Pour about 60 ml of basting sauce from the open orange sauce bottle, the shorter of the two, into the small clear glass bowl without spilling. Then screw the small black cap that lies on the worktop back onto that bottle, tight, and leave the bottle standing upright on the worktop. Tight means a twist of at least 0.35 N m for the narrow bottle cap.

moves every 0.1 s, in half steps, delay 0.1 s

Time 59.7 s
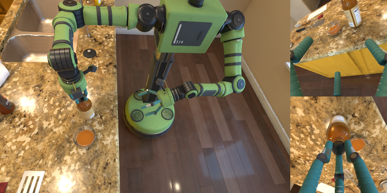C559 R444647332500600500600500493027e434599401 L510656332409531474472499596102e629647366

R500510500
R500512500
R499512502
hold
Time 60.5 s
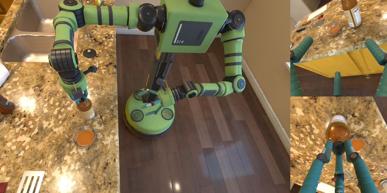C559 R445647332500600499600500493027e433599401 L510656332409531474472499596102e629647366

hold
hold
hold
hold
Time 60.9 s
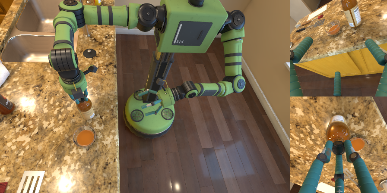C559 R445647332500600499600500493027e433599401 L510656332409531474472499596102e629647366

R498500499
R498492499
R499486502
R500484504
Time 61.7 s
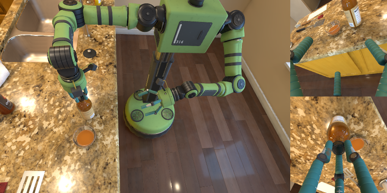C559 R445645333500600500600500493027e433599402 L510656332409531474472499596102e629647366

hold
hold
hold
hold
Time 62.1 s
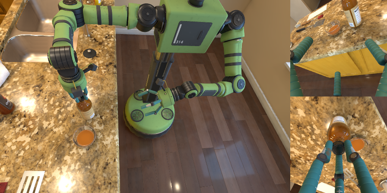C559 R445646333500600500600500493027e433598402 L510656332409531474472499596102e629647366

hold
hold
R500502500
R500504500
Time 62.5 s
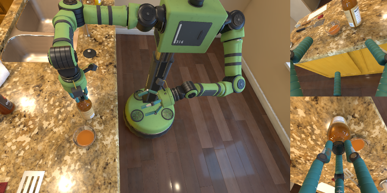C559 R445646333500600500600500493027e433598402 L510656332409531474472499596102e629647366

R502506501
R502508501
R500508500
R500510500
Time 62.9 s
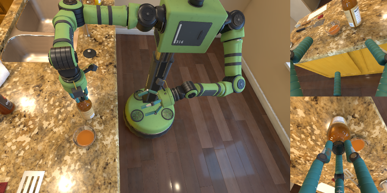C559 R445647333500600500600500493027e433598402 L510656332409531474472499596102e629647366

R500508500
R500508500
R500510500
hold
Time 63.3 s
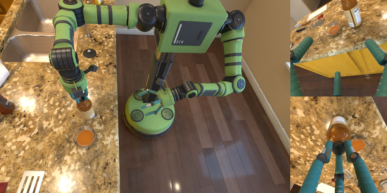C559 R445647333500600499600500493027e433598402 L510656332409531474472499596102e629647366

hold
hold
hold
hold
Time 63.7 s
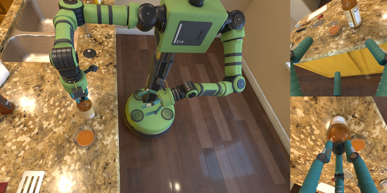C559 R445648333500600499600500493027e433598402 L510656332409531474472499596102e629647366

R500506500
R501502498
R501500498
L498500499
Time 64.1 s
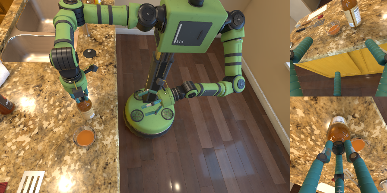C559 R445647333500600500600500493027e433598402 L510656332409531474472499596102e629647366

R499502497
hold
hold
hold
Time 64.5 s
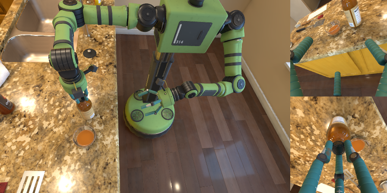C559 R445648333500600500600500493027e433599402 L510656332409531474472499596102e629647366

hold
R501500503
hold
R503500504
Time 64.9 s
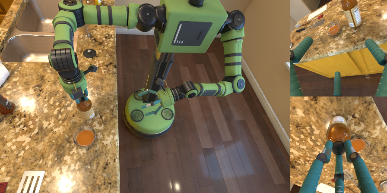C559 R445648333500600500600500493027e433598402 L510656332409531474472499596102e629647366

hold
R504500502
hold
hold
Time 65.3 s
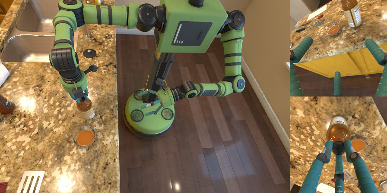C559 R445648333500600500600500493027e433598402 L510656332409531474472499596102e629647366

R501502498
R499502497
hold
R498504499
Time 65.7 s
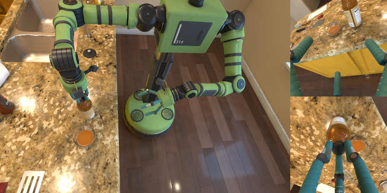C559 R445648333500600500600500493027e433599402 L510656332409531474472499596102e629647366

R500504500
R500506500
hold
hold
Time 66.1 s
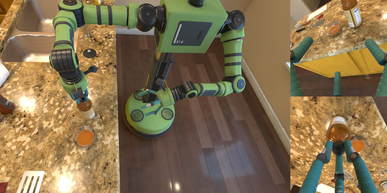C559 R445649333500600500600500493027e433599402 L510656332409531474472499596102e629647366

hold
hold
hold
hold
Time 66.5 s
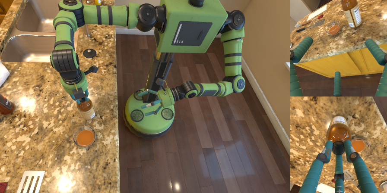C559 R445649333500600500600500493027e433599402 L510656332409531474472499596102e629647366

R500504500
R498504499501508498500
R497504501501546498500
R497504501501590498500
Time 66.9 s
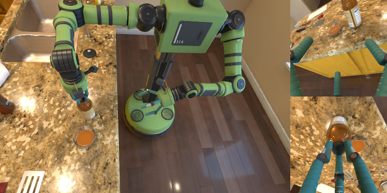C559 R445649333500600500600500492027e433599402 L510656332409531474472499596102e629647366

R498506499501624498500
R498506499500640500500
R498506499500644500500
R498506499500644500500
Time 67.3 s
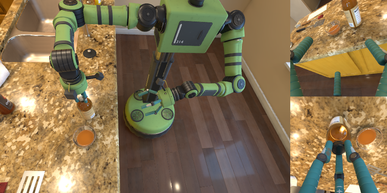C559 R445649333500600500574500432027e433599402 L510656332409531474472499596102e629647366

R498506499500644500500
R497506501500646500500
R497506501500646500500
R497506501500646500500
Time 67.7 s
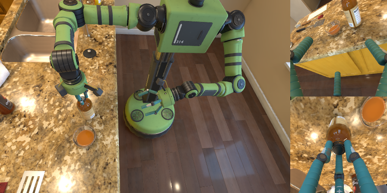C559 R445649333500600500501500400027e433599402 L510656332409531474472499596102e629647366

R497506501500644500500
R498506499500646500500
R498506499500646500500
R500506500500646500500
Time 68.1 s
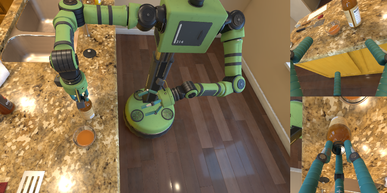C559 R445649333500600500428500430027e433598402 L510656332409531474472499596102e629647366

R499506502500644500500
R499504502502644501500
R499504502502644501500e498506499
R500506500503646499500
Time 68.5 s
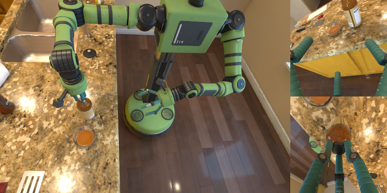C559 R445649333500600500400500504027e433598402 L510656332409531474472499596102e629647366

R500506500500646500500
R500504500500646500500
R500504500502644501500
R501504498503644499500
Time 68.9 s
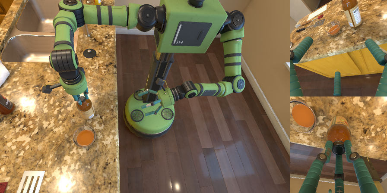C559 R445649333500600500435500576027e433598402 L510656332409531474472499596102e629647366

R501504498503644499500
R501504498500646500500
R500506500500646500500
R500506500500646500500
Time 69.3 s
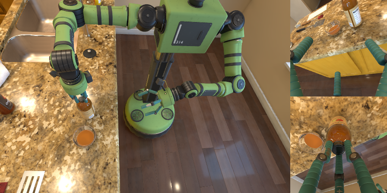C559 R445649333500600500510500599027e433598402 L510656332409531474472499596102e629647366

R500504500501644498500
R499504497501636498500
R499504497501600498500
hold
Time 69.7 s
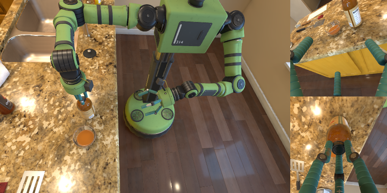C559 R445649333500600500578500562027e433598402 L510656332409531474472499596102e629647366

hold
hold
hold
hold
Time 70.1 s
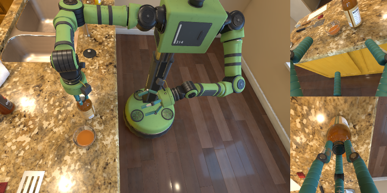C559 R445649333500600500587500550027e433598402 L510656332409531474472499596102e629647366

hold
hold
hold
R500498500
